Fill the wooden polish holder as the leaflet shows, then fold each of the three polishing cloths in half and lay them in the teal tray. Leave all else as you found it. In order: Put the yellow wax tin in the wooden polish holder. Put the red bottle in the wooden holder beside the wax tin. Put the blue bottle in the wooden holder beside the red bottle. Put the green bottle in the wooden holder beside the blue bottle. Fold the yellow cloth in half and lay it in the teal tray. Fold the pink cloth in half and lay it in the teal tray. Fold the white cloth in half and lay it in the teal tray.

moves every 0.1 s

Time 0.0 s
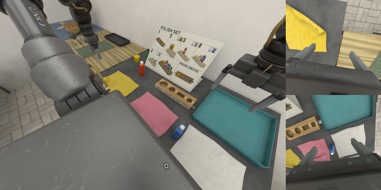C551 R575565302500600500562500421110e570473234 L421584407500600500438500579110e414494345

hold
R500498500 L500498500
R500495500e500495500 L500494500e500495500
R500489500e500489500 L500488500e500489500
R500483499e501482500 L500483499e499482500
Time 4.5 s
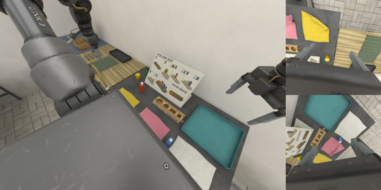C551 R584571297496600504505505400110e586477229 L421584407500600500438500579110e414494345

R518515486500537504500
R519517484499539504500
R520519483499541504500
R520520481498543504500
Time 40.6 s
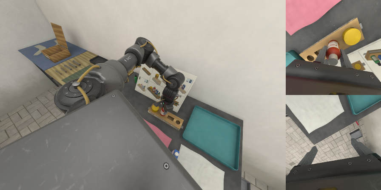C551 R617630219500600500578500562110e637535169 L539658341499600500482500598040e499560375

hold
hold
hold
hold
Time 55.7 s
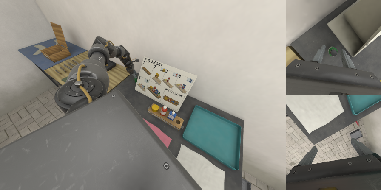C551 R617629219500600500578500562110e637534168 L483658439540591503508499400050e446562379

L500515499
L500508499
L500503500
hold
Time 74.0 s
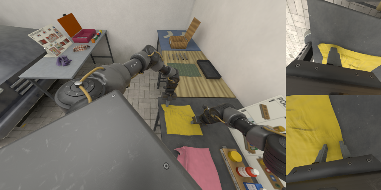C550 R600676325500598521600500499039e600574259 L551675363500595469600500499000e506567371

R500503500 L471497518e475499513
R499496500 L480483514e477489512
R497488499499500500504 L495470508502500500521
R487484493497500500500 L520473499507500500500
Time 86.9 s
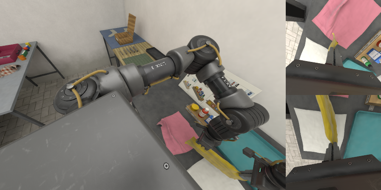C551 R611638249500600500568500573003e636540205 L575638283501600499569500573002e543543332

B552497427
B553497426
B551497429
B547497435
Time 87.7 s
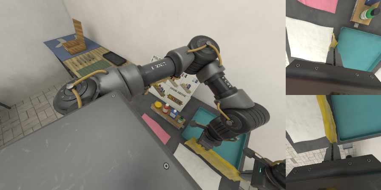C551 R610639249499600500568500573003e636540203 L574639283500600499569501573002e545543331

R495497501 L495498501
hold
hold
hold
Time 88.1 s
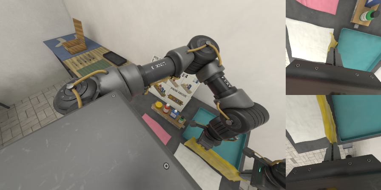C551 R611638249500600500568500573003e638540203 L575638283501600499569500573002e548543332

hold
hold
hold
hold
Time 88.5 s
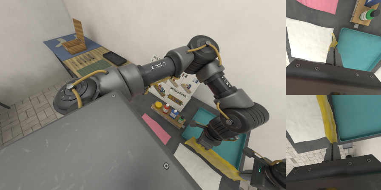C551 R611638249500600500568500573003e637540203 L575638284500600499569500573002e548543332

hold
hold
hold
hold
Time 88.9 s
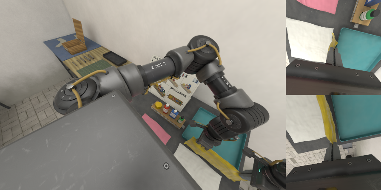C551 R610638249500600500568500573003e637540203 L574638284500600499569500573002e547543332

hold
hold
hold
hold
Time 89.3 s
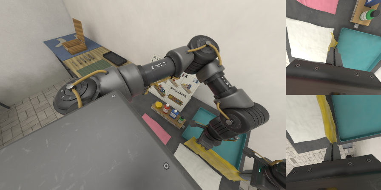C551 R611638249500600500568500573003e637540203 L574638283500600499569500573002e547543332

hold
hold
hold
hold
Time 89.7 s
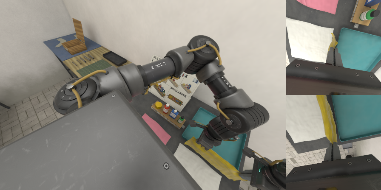C551 R611638249500600500568500573003e637540203 L574638284500600499569500573002e547543332

hold
hold
hold
hold
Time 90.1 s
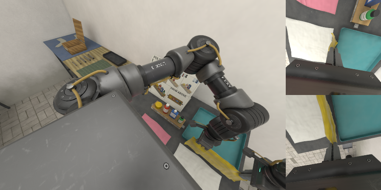C551 R610638249500600500568500573003e637540203 L574638284500600499569500573002e547543332

hold
hold
hold
hold
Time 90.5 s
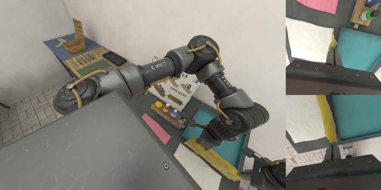C551 R611638249500600500568500573003e637540203 L574638284500600499569500573002e547543332

hold
hold
hold
hold
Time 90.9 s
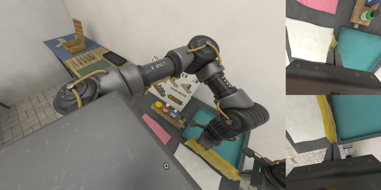C551 R611638249500600500568500573003e637540203 L574638284500600499569500573002e547543332

hold
hold
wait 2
R506501506 L506501507
R512503514 L513504514
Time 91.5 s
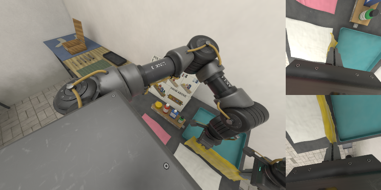C550 R612639251500600500568500573003e637540203 L576639285500600499569500573002e547543332

R521506524 L522507525
R528509532 L528509532
R534510537 L534510539501499500500
R536511540500500499500e492507530 L536511541
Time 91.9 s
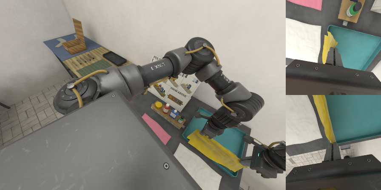C551 R623642263499600500568501573003e636542210 L587642298500600500568500573002e546546334

R534512537e491509531 L534513538
R531513533e490510530 L530514533
R528515530e490514528 L527516530
R526518528e488515530 L527518527
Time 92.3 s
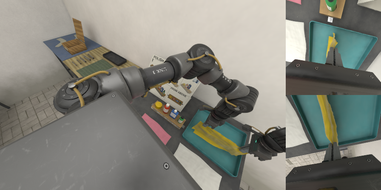C551 R635648277500600500568500573003e632547222 L599648311500600500568500573002e548550331

R525519526 L525520526501500498500
R524521524501500498500 L523522524503500497500
R522522523504500496500 L522524524507500493500
R520524522507500493500 L521525522511500490500
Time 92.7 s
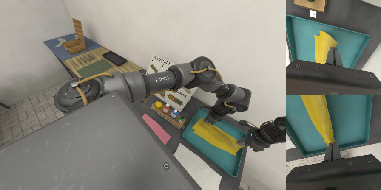C551 R644656286502600503568496573003e626554233 L609657321505600505568492573002e550558325

R520525520509500492500 L520526521513500488500
R519525519509500491500 L519526519514500487500e499528496
R519526519509500491500 L519526518513500488500e495531496
R518526520508500492500 L516524517512500489500e495532496
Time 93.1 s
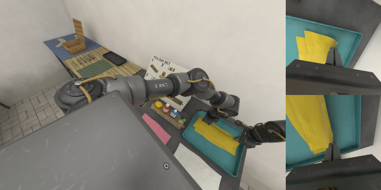C550 R651665294512598513567482572003e624563235 L615666328519596521565472570002e550568323

R515521516507501493500 L513517514509500491500e495524497
R511515512505501495500 L508512509507500493500e496517498
R506507506504500497500 L504506505
hold
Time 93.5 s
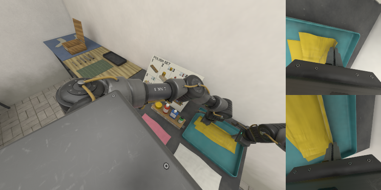C551 R656672298519596520565473571003e621571237 L619672333528591530562459567002e549576322

R501500500501500499500
R500500499 L500500499
hold
hold
R500500500500500500521 L500500500500500500522
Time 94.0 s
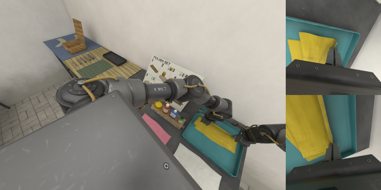C551 R656672298519596520565472570003e621571237 L619672332528591530562459567002e549576322

hold
hold
hold
hold
hold
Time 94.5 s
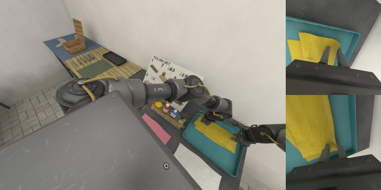C551 R656672298519596520565472570024e621571237 L619672333528591530562459567024e548576322

R503499503 L502499502
R508499509 L507499507
R512494514 L512496512e502507489
R512486515 L513491514e503505488
